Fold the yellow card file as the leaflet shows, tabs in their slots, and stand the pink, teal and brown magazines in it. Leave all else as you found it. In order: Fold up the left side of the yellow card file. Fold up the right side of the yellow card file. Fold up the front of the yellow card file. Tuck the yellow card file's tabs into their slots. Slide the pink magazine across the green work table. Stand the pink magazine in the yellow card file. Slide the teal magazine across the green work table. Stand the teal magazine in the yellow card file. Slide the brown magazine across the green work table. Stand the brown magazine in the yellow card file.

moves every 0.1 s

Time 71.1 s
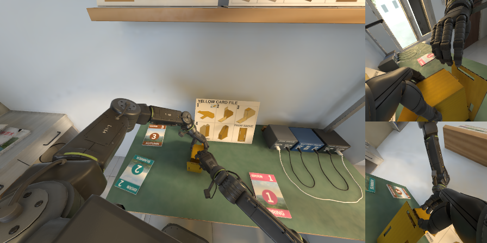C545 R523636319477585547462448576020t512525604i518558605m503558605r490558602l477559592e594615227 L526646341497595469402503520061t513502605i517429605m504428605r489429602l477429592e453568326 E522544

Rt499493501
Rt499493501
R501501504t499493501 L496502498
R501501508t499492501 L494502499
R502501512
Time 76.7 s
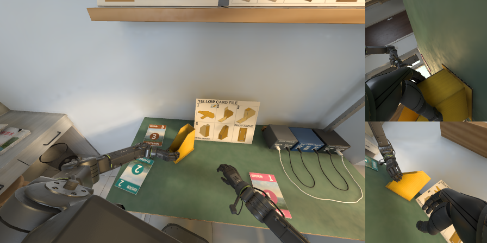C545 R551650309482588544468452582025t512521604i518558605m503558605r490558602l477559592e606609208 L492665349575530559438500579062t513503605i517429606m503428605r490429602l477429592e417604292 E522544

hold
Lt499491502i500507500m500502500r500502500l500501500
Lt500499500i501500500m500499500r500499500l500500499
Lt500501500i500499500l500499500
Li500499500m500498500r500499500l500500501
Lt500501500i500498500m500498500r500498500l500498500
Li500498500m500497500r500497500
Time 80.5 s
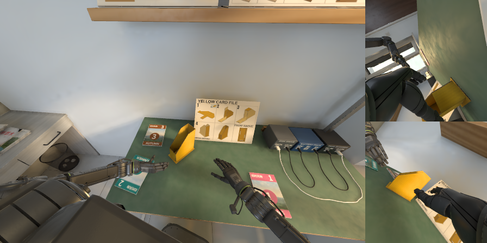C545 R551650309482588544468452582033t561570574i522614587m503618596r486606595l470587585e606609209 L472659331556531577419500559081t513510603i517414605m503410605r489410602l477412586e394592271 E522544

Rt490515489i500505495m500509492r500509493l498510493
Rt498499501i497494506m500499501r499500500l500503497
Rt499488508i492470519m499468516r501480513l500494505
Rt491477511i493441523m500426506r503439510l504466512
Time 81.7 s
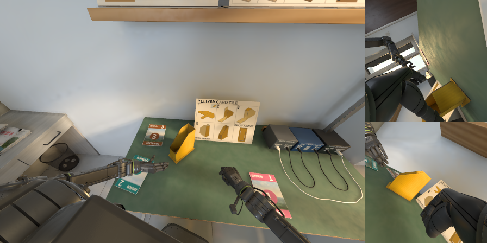C545 R551650309483588544468452582000t518539568i514541605m505536563r491534556l481532551e607608208 L473659331556531577419500559081t513510603i517414605m503410605r489410602l477412586e395592270 E522544

B498474521
B497464529
B496456536
B496448543
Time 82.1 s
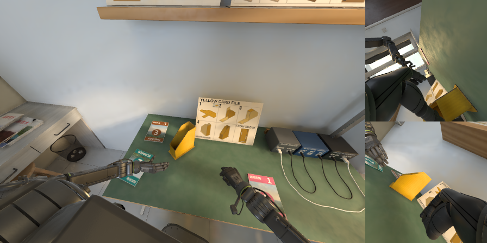C545 R552650309482588544468452582000t518537568i515539604m505536562r491533556l481532550e607608208 L473659331556531577419500559081t513510603i517414605m503410605r489410602l477412586e395592270 E522544

B496442548
B495437551
B495434554
B495432555
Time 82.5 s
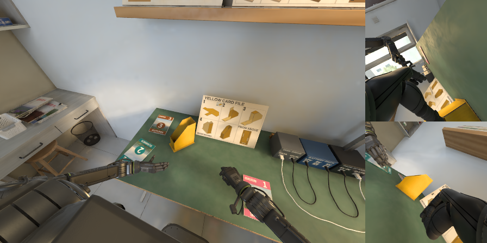C545 R551650309483588544468452582000t518537568i515539604m505536562r491533556l481532550e607608209 L473659332556531577419500559081t513510603i517414605m503410605r489410602l477412586e395592271 E522544

B495433554
B495435553
B496439550
B496445545
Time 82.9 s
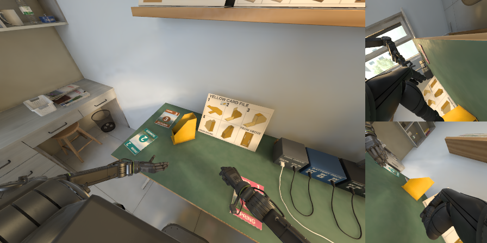C545 R551650309482588544468452582000t518537568i515539604m505536562r491533556l481532550e609609210 L472658332556531577419499559081t513510603i517414605m503410605r489410602l477412586e396593268 E522544

B496453539
B496461532
B497470524
B498480516
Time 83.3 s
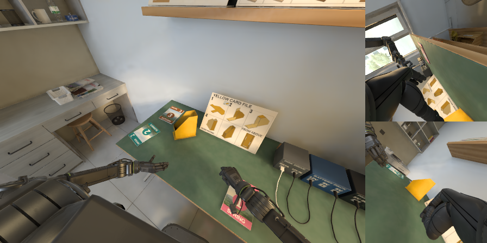C545 R551650309482588544468452582000t518537568i515539604m505536562r491533556l481532550e605609209 L472658332556531577419499559081t513510603i517414605m503410605r489410602l477412586e393593271 E522544

B499491508
hold
hold
hold
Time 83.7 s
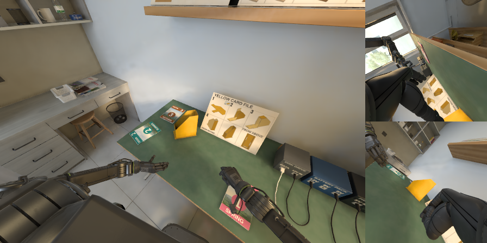C545 R551650309482588544468452582000t518537568i515539604m505536562r491533556l481532550e606609209 L472659332556531577419499559081t513510603i517414605m503410605r489410602l477412586e394592271 E522544

hold
hold
hold
hold
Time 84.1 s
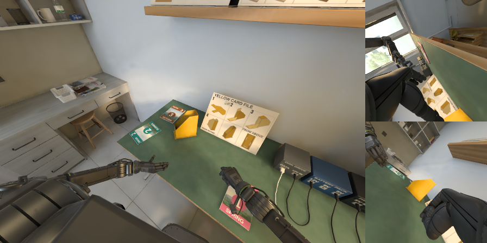C545 R551650309482588544468452582000t518537568i515539604m505536562r491533556l481532550e606609209 L472659332556531577419499559081t513510603i517414605m503410605r489410602l477412586e394592271 E522544

hold
R519507492500504500500 L501498496493497498500t499491501i500503500m500505500r500504500l500503502
R539514485500508500500 L503497492486494495500t499486501i500509500m500510500r500510500l500507504
R554519479500511500500 L504496490481492493500t500485501i501510500m500511500r500511500l500508504
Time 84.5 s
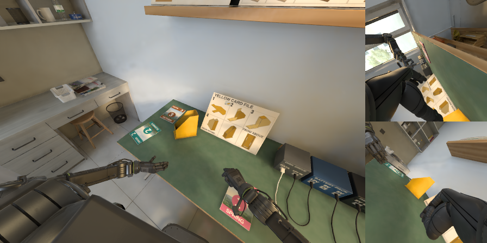C545 R556652307484588545471452583000t518537568i515539604m505536562r491533556l481532550e607608205 L473658330555535576418505557074t513503604i517418606m503415605r489414602l476415587e394592270 E522544

R558520478500512500500 L504496489480491493500t500488500m500511500r500511500l500509504
R559521478500512500500 L504496489479491493500t500488500i500507499m500512500r500511500l500510503
R559522478500512499500 L504497490479491493500t500487500i500511500m500512500r500511500l500509502
R558522478500513499500 L503497490479491492500t500487500i500511500m500512500r500511500l500512501
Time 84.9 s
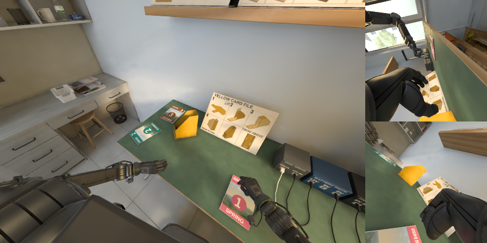C545 R576659300490588546482452586000t518537568i515539604m505536562r491533556l481532550e606605194 L474658327550549572414525544045t513488605i518430605m503430606r489429602l477427592e393590270 E522544

R558522478500513499500 L503497490479491492500t500496500i500512500m500512500r500512500l500512500
R556522479499512500500 L503497490479491492500t500497500i500505500m500505500r500507500l500510500
R553523480499510500500 L504497490479492492500t500498500i500506500m500505500r500506500l500503500
R548523482500508499500 L504497490479492492500t501490498i500505499m500502499l500502500
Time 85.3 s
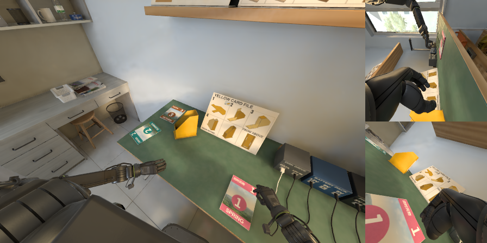C545 R595666293496588547494453588000t518537568i515539604m505536562r491533556l481532550e604605187 L475657324548561563413541526029t513481605i518440606m503439606r489439602l476439592e392589269 E522544

R542522485500505499500 L503497491481492492500t500499500i500503500m500503500
R528516489 L502498494487494495500t501492498i500505499m500503499
L500499496493497497500t499503501i500499500m500501500
L500500498
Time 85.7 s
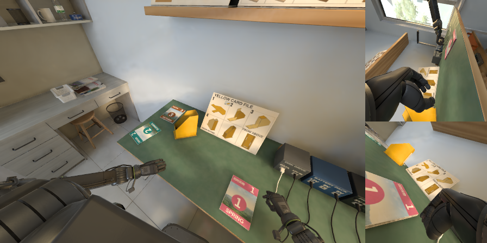C545 R606672290498588547497453588000t518537568i515539604m505536562r491533556l481532550e604605186 L475657322548568555414550512019t513475604i518445605m503443605r489441602l476440592e391588269 E522544

R500500499500501500500
Lt500502500
hold
hold
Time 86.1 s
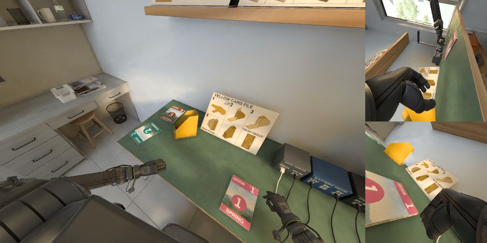C545 R606672289499588547498453588000t518537568i515539604m505536562r491533556l481532550e603605186 L476657321548568555415551511024t513479604i518442605m503443605r489441602l476440592e391588269 E522544

R500492500 L501499497493497498500
R500488500 L502498494486494495500
R499497501 L502498491481492492500
R499513501 L502498491480491492500
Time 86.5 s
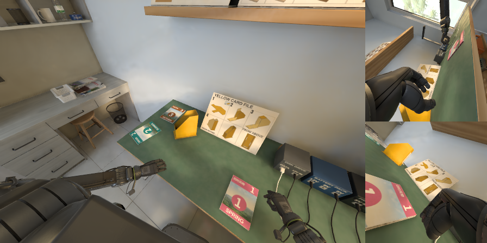C545 R606671290499588547498453588000t518537568i515539604m505536562r491533556l481532550e604604186 L476657319549574547418557497024t513479604i518442605m503443605r489441602l476440592e391588268 E522544

R499524501 L503499491480491491500
R498527502 L503499491480491491500
R491519511501498500500 L503500491480491491500
R482509522501497500500 L502500491479491491500
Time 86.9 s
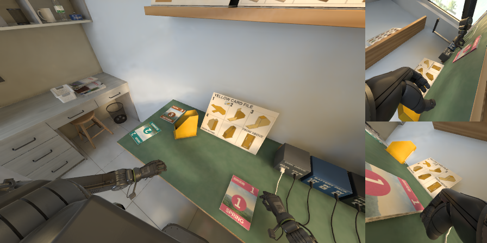C545 R605678292498588547497452588000t518537568i515539604m505536562r491533556l481532550e601609190 L477657316552578534425561474024t513479604i518442605m503443605r489441602l476440592e390588267 E522544

R475502534501497500500 L502500491479491491500
R469500541502497500500 L502500491479491491500
R465499544502496500500 L502501491480491491500
R461499543502496500500 L502501491480490491500
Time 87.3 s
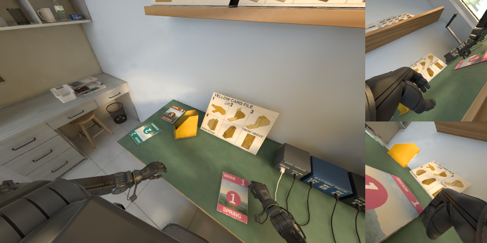C545 R594679306496587549494451587000t518537568i515538604m505536562r491533556l481532550e598614199 L478657313558579520436559452024t513479604i518442605m503443605r489441602l476440592e390588266 E522544

R457499540502495500500 L503502490480490491500
R454499537502495500500i500502501 L503502490480490491500
R452499532502495500500i500503501 L502502490481491490500
R451499528501495500500 L502502491481491490500
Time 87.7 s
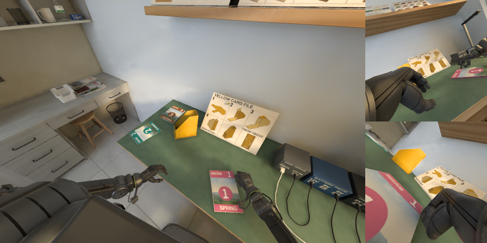C545 R579679318493586550489449585000t518537568i515540605m505536562r491533556l481532550e592618210 L479658310565576509448552432024t513479604i518442605m503443605r489441602l476440592e390589264 E522544

R454499522501495500500i499502501 L502502491481491490500
R461499516501495500500 L502502491481491491500
R474498509 L502502493487493494500
L501501495493496497500
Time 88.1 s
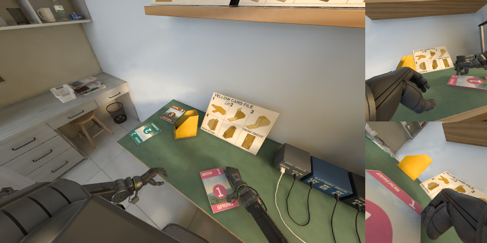C545 R567679324491586551484448584000t518537568i514540605m505536562r491533556l481532550e587621216 L480659307571570501460542418024t513479604i518442605m503443605r489441602l476440592e391590262 E522544

Ri500501500
hold
hold
R481500502500497500500i500501500 L501501496494497497500
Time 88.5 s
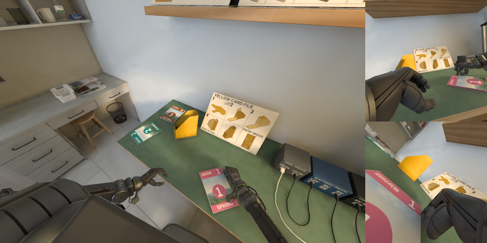C545 R566679324491586551484448584000t518537568i515539604m505536562r491533556l481532550e587621217 L480659307571570501461541417024t513479604i518442605m503443605r489441602l476440592e391590261 E522544

R462500505500495500500 L502502493487494493500
R446500505501492500500 L502503491482491491500
R442499502501492500500 L502504490481490490500
R444499497500491500500 L502505490481490490500
